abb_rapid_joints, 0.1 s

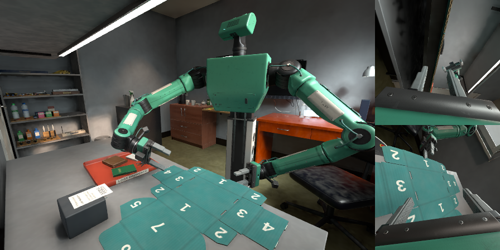R joints 55 44 -73 77 136 -72 21, 577 -154 123, -29 86 -41, 32 49 81, 110. L joints 39 43 -120 108 -85 -70 37, 382 98 6, 82 -58 1, -1 1 100, 44. Torso joints 688. Base. Camera 1099 256 429, -84 -48 -23, -49 87 -2
T_ROB_R: MoveAbsJ [54.9,43.5,-72.5,77.4,135.6,-72.3,20.8], vmax, fine, tool0;
T_ROB_R: g_MoveTo 110.0;
T_ROB_L: MoveAbsJ [39.4,43.2,-119.5,108.0,-84.8,-69.8,37.3], vmax, fine, tool0;
T_ROB_L: g_MoveTo 44.0;
Set_torso [688.4];
Set_base [0.0,0.0,0.0];

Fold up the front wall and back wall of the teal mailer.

T_ROB_R: MoveAbsJ [52.2,41.8,-71.2,72.1,137.3,-74.5,16.3], vmax, fine, tool0;
T_ROB_R: g_MoveTo 70.0;
T_ROB_L: MoveAbsJ [40.8,42.1,-117.9,106.3,-83.1,-67.6,38.3], vmax, fine, tool0;
Set_base [0.1,0.1,0.0];
